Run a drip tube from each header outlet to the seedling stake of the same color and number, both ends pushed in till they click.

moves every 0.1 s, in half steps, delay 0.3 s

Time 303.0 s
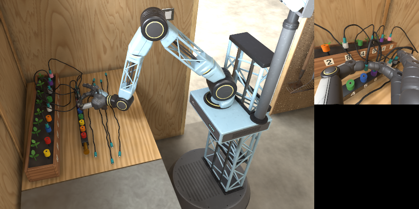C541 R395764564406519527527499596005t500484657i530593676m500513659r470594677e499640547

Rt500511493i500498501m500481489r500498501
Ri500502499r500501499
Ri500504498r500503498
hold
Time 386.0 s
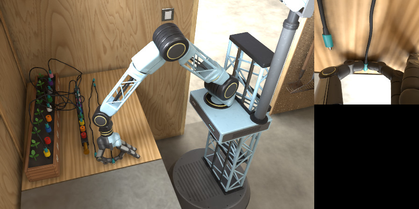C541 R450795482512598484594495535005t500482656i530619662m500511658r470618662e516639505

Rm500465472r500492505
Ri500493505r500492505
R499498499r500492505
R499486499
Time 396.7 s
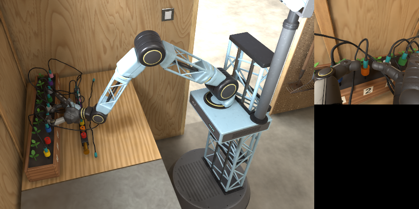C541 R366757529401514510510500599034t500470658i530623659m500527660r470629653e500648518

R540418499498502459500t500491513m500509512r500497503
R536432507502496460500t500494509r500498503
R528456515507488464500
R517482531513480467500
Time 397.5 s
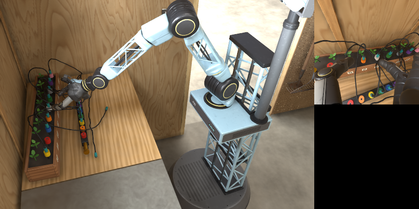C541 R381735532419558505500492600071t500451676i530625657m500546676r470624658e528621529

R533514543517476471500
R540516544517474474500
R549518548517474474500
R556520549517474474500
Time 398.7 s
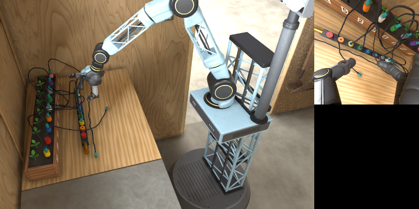C541 R410748562462592503438472574051t500461664i530625657m500536664r470624658e531616556

R560530548517474474500t500503501m500495500
R546536542517474474500t500505502m500496500
R527546532515472475500t500506501
R506560524514472474500
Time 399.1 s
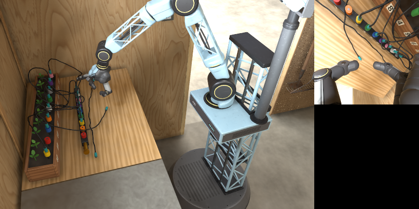C541 R424753572478597509421477557032t500468656i530625657m500524660r470624658e531616559

R492572518512474475500t500504500
R488576511511480479500t500501499m500497499r500501499e426548502
R491568505508486488500t500507496i500495504m500486494r500498502
R494552503t500502500i500501500m500500501r500501499
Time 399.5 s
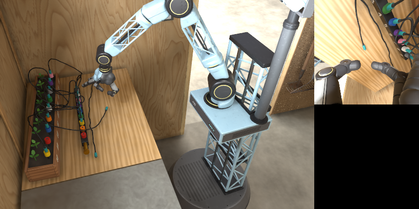C541 R430764579494598516408488537025t500474658i530625657m500522660r470624658e520622559

R499534499501498499500i500501499m500504502r500502498
R500518500
Rr500503497
R500500500500500500500
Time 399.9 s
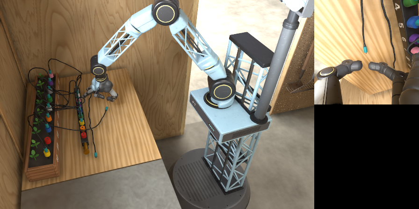C541 R428777580500598520404494529015t500478657i530623658m500516659r470623659e511629559

hold
R500500500
R501512499
R500530494
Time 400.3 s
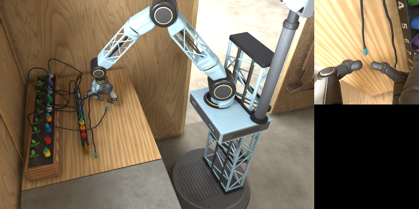C541 R428778580500598520404494528020t500477658i530624657m500521660r470622659e510630559

R499548493
R499560493500498500500
R500560494i500498502
R499548496
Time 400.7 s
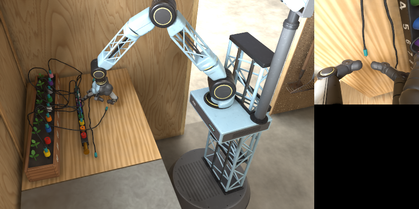C541 R428782580500598520404494529021t500477658i530626656m500521660r470622659e507632558

R499540496i500493507
R496534498i500491509
R493526498t500504500i500491509m500496500r500502498
R493520498t500505500m500495500
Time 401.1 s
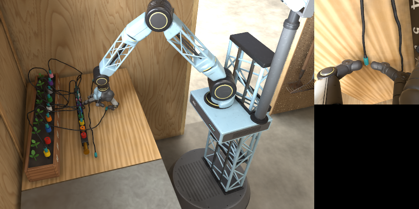C541 R428792579495598520405489529021t500477658i530632649m500521660r470622659e504635557

Rt500505500i500491509m500495500
Rt500504500m500495500
Rt500503500m500495500
Rt500503500m500495500
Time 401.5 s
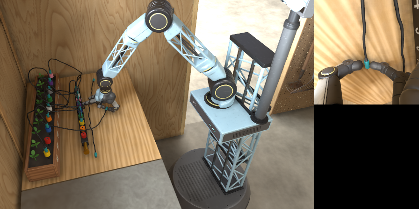C541 R428794579491598520405486529014t500480658i530634647m500517660r470622660e504635556

Rt500502498m500494497
Rt500503498m500494497r500501499
Rt500503498m500494497
Rt500504498m500493497r500500499
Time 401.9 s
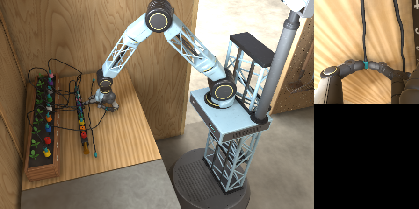C541 R428794579491598520405485529008t500483659i530634648m500514661r470621660e504635556

Rm500493496r500500499
Rt500505498m500492496r500501499
hold
R493512498t500506497m500490495r500503497
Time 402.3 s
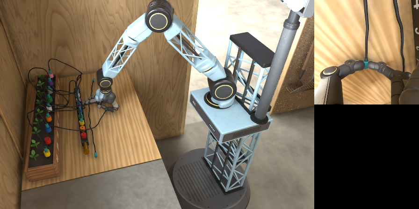C541 R428794579491598520405486529006t500483658i530634648m500513660r470618663e504635556

R493504498
R494488500t500507497m500488494r500503498
R497468500501498480500
R510442505499502487500t500508496i500492508m500487493r500504497
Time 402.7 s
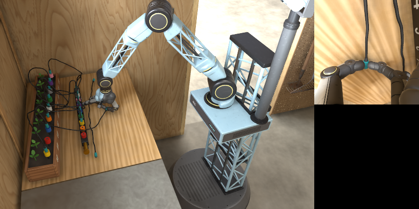C541 R428793579491598520405486529006t500483658i530634648m500513660r470616664e504634556

R528416513494510500500t500509495i500493507m500486492
R544404519491518511500i500493506m500485491r500501499
R553406519488522519500t500510495i500493506m500484491
R542416513488526522500
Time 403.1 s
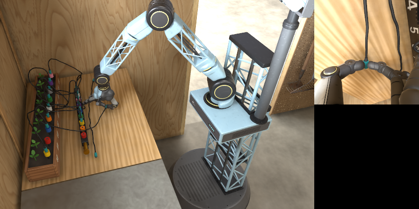C541 R429787579496598520405490530006t500483658i530626655m500512661r470617664e508632557

R524424508488528525500t500511494i500494505m500483490r500498501
R490432498489526526500t500511493m500482489r500497502
R458436487487526528500i500497502m500481488r500496503
R429444476487524528500t500512493i500500499r500495503
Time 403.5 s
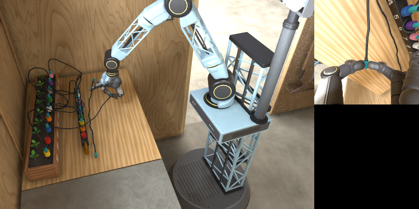C541 R438765583484598513414479548006t500484659i530618663m500512661r470617663e533615561

R412454466487522528500t500512492i500500499m500480487
R405466462486520529500t500513492i500497502m500479487r500497502
R413478461486520532500i500495503m500479486r500498501
R427488461486520532500
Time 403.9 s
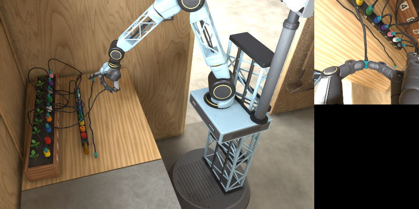C541 R430754580468594509428470563006t500484659i530614666m500512661r470613666e539612560

R441496462486520535500t500514491i500497502m500477485r500498501
R458500466486518535500
R472504466486518535500t500515491i500498501m500476484r500499501
R483504464486518535500
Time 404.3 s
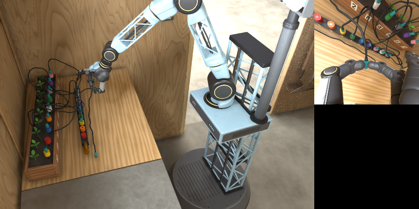C541 R410748571448585506448463577006t500484659i530609668m500512661r470609669e534614557

R496502460486520535500t500516490i500498501m500475483r500498501
R509500459486520535500t500516489i500499501m500474482r500498501e500500473
R520498457486518535500e501500472
R529500455484518533500t500517489i500498501m500473481r500499501
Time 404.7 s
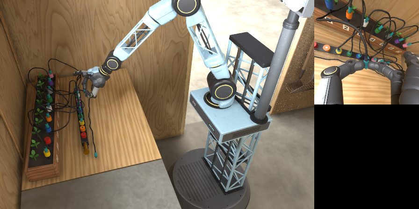C541 R404748564430571506468461587006t500484659i530607669m500513661r470608669e533615553

R536504454483520532500t500517488i500498501m500472480r500498501
R542508451484522530500
R543514450484522530500t500518488i500499501m500471479r500498501
R535522446484522530500
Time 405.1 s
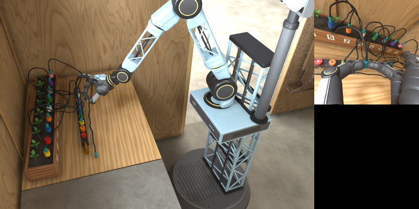C541 R408747555417556509487466593006t500484659i530606670m500513661r470606670e533615549

R521530446484522530500t500519487i500498501m500470477r500499501
R500540441484520530500
R479548441484516530500t500520486i500498501m500469476r500498501
R464556443485512528500
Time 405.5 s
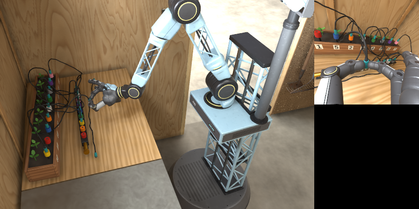C541 R416750544408536518511479597005t500484659i530604671m500512661r470604671e525621538

R455562451488508522500i500498501m500468475r500498501
R458562460489506518500t500521485m500467474
R466554477492502512500
R476542489495500507500t500522484i500498501m500466473r500498501
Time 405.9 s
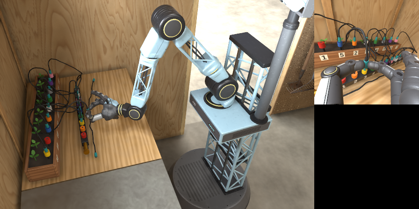C541 R412759532405520525524493597005t500484659i530602672m500513661r470602673e507637527

R485526498
R492516500i500498501m500465472r500498501
R496508501
Rt500523483i500498501m500464470r500498501
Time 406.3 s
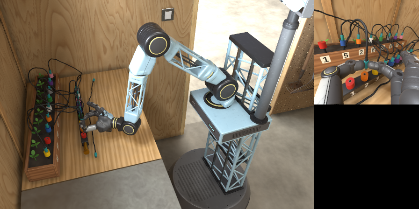C541 R405769528405514527527500596005t500484659i530600673m500513661r470601673e497648522

hold
Rt500524482i500498501m500463469r500498501
R501502501
R500512503497500500500t500525481i500498501m500462467r500498501
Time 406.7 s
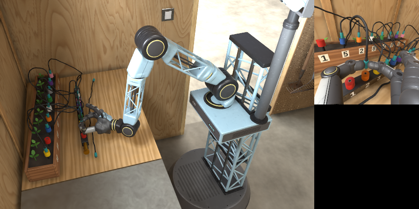C541 R404771528404514526526500596005t500484659i530598674m500512661r470598675e496649522

R499522501494502500500
R499522501
R500518500i500498501m500462466r500498501
R500514500
R500512500
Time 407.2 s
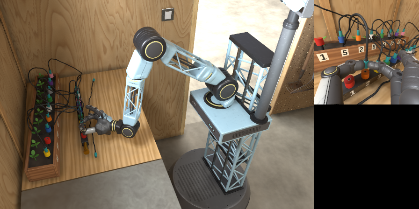C541 R404774528405514527527502596005t500484659i530597675m500512661r470597675e495651523

R499512501
R499514501
R499514501
hold
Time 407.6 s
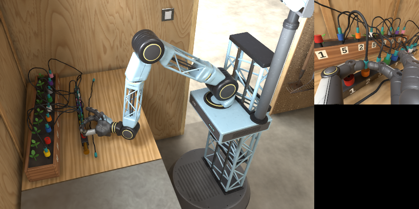C541 R404776528405514527527502596005t500484659i530595676m500512661r470595676e493654522

hold
R500516500
R500524500
R500532500
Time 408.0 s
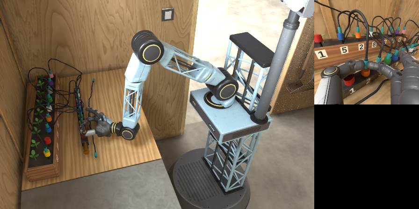C541 R404777528405514527527502596005t500484659i530595676m500512661r470595676e493654522

R503532500
R506526500
R506520500
R504508502
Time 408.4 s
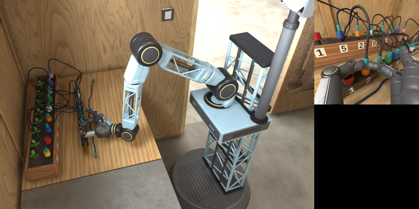C541 R403780528405514527527503596004t500484659i530595676m500512661r470595676e491656521

R506496500
R504490499
R504486499
hold
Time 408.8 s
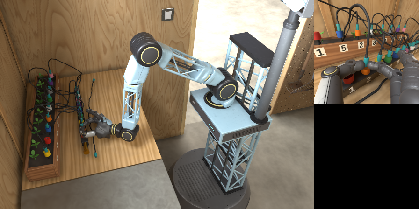C541 R403780528405515527527503596004t500484659i530595676m500512661r470595676e491656522

hold
hold
hold
hold
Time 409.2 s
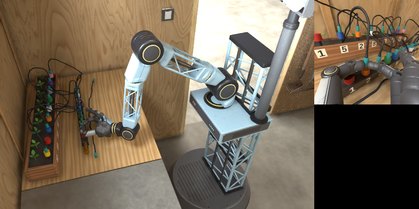C541 R404778528405515527527502596004t500484658i530595676m500512661r470595676e492655522

R497500503496500501500
R494500503494500503500
R494502503494500503500
R497504500
R499506501e499506493
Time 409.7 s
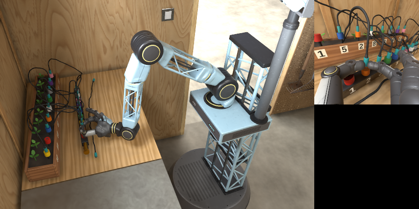C541 R404778529405514527527504596004t500484658i530595676m500512661r470595676e492655522

R499508501
R499508499
R500510500
hold
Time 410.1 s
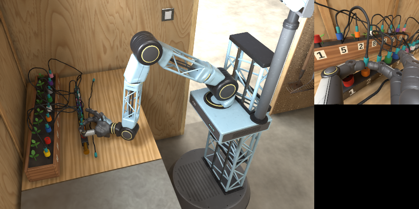C541 R403779529404514526527506596004t500484658i530595676m500512661r470595676e491656522

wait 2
R500506500
R500504497
hold
R501508499
R500510500
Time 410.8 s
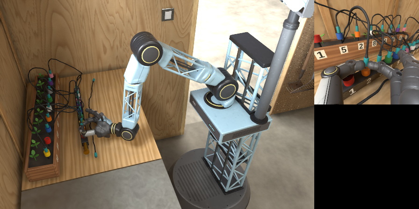C541 R403779529405514526527506596004t500484658i530595676m500512661r470595676e491656522

R500512500
hold
hold
hold
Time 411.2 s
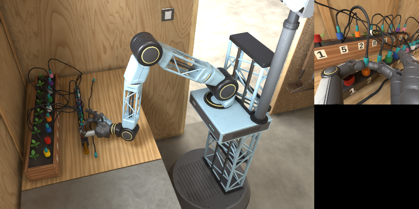C541 R403779528404514526527506596004t500484658i530595676m500512661r470595676e491656521

R500512500
R500514500
R500516500
R500518500
R500518500
hold
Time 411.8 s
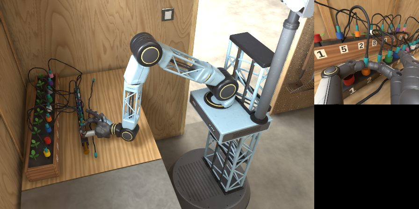C541 R403779528404514526527506596004t500484658i530595676m500512661r470595676e491657521

R500510500
R500504500
hold
hold
R500502500
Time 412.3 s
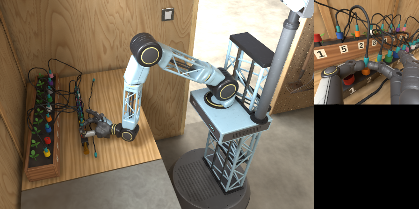C541 R403780528404514526527506596004t500484658i530595676m500512661r470595676e491657522

R500500500t500519487m500469477
Rt500507496m500488494
Rt500499500m500499500
Rm500501500
Rt500499500
Rt500499500m500501500
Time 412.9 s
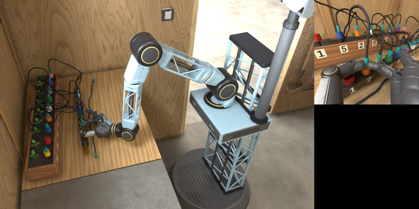C541 R403779528405514526527506596005t500484659i530595676m500512661r470595676e491656522

Rt500497500m500503500
Rt500494499i500510495m500506499r500510495
Ri500517491m500506499r500519490
Rt500499500i500517490m500504499r500519488
R500498500i500516489m500500499r500514490
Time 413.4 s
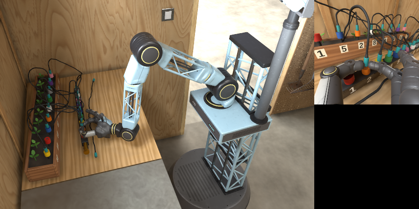C541 R403779528405514526527506596010t500481658i530595676m500515661r470596676e491656522

R499492501t500502500i500513490r500510492
R497488503i500510492m500498500r500512490
R497484503i500506495r500509492
R496486501
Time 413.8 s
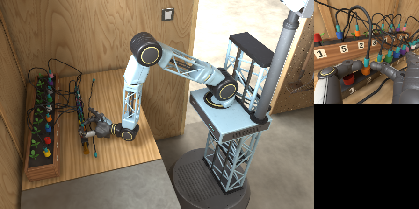C541 R403779528405514526527506596018t500479658i530614665m500519660r470613666e491656522

Rr500503497
R499498501r500503497
Rt500501500m500498500
Rt500505500m500495500
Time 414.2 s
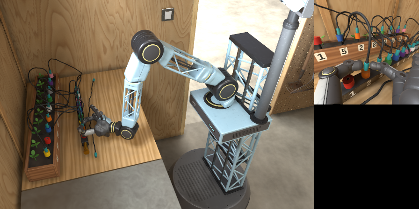C541 R402776529405514526527506596015t500480658i530624658m500518660r470621660e493654523

hold
Rt500500499m500499500
Rt500508495i500497503m500485491r500502498
Rt500517488i500493506m500472479r500499501
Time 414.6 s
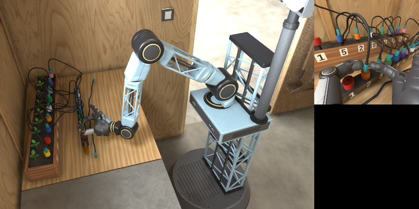C541 R402776529405514526527506596011t500481658i530624657m500516660r470621661e493654523

Rt500524483m500464470r500495504
Rt500523485i500492506m500466473r500493505
Rt500523486i500492506m500465473r500493505
Ri500492506r500492505
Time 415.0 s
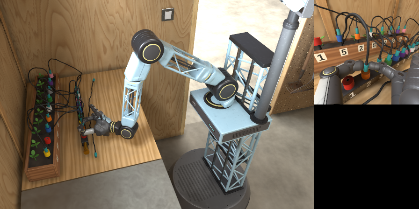C541 R402776529405514526527506596007t500483656i530620661m500513658r470619662e493654523

Ri500492505r500492505
R503500500501500499500i500492505r500492505
R500500500503498492500i500493504r500492504
R499500499505498482500i500493504r500494503
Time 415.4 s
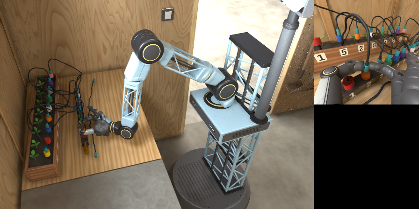C541 R402776529405514526527506596006t500484656i530611668m500514659r470609669e493654523

R497500500507498478500m500464472r500495502
R497502497507498480500i500495502r500495502
R499510499505498487500
R500520500i500497501r500496502
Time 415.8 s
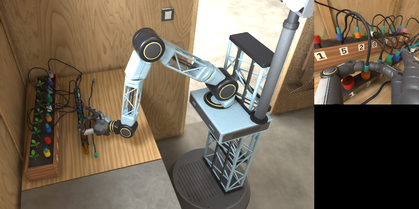C541 R402776529406521526527501596006t500484656i530602673m500514659r470600674e496649524

R501528501500500497500i500497501r500498501
R503534500
R501530501
R504524502
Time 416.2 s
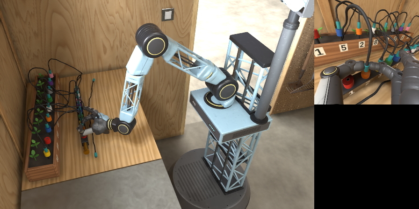C541 R401777529407527526526497597006t500485656i530597675m500514658r470595676e496648525

R503512500
R503500500
R503494500
R503490500
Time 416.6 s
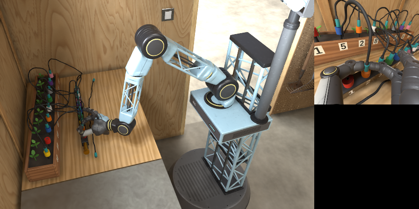C541 R401778528407527526526497596006t500484656i530595676m500514658r470595676e496649525

R503490500
hold
hold
Rt500512493m500479488
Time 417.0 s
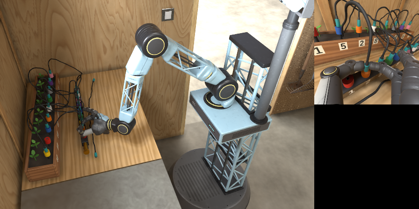C541 R401778528408528526526496597006t500484656i530595676m500514659r470595676e497648525

Rt500500499m500499500
Rt500499500m500499500
Rm500500499
Rt500500499
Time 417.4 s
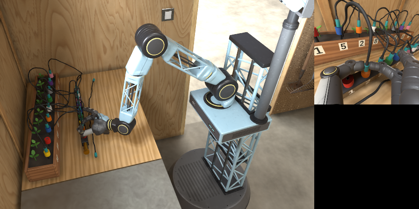C541 R401778529407528526526497596007t500484656i530595676m500514659r470595676e497648525

Rt500499499m500500498
Rt500496500m500502499
Rt500496500m500503499
hold
